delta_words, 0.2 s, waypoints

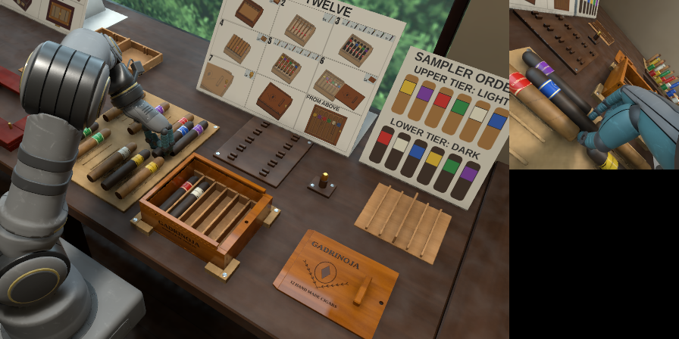R -147 637 685, 3 100 2, 85 -2 -53, 12, tips 13 22 104, 13 57 105, 5 37 62. Base. Camera 656, 6 71 71, 100 -8 0

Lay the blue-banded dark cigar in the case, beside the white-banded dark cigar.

R right 1 down 2 near 1 tipaway 0 close 5t500503500i500496500m500500500
